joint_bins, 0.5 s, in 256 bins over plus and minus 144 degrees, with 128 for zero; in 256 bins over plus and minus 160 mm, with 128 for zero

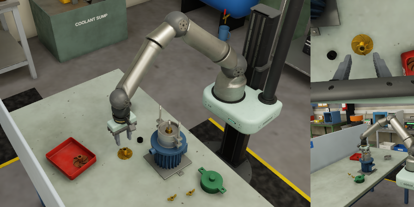R joints 28 44 29 88 -25 54 -77, 614 -80 92, 0 0 -100, 100 -6 0, 44. Torso joints 461. Base. Camera 1121 710 1117, -49 -57 -66, -76 65 1

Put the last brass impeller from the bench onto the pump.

128 129 127 128 127 126 128 101 128 128 128 128
